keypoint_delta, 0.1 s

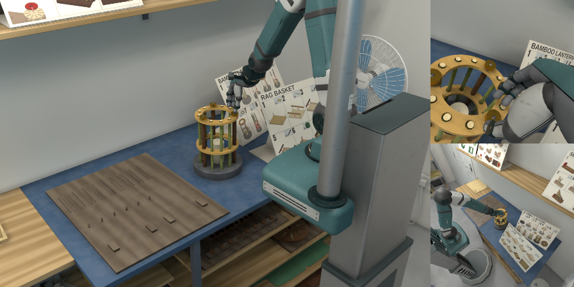R 53 648 1442, -19 98 -5, -24 0 97, 34, tips 15 22 124, 24 71 126, 6 71 125. Base. Camera 1764, -1 48 88, 100 2 0

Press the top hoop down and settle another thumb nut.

R478492495515503508508502497t500500500i500500500 B500500500
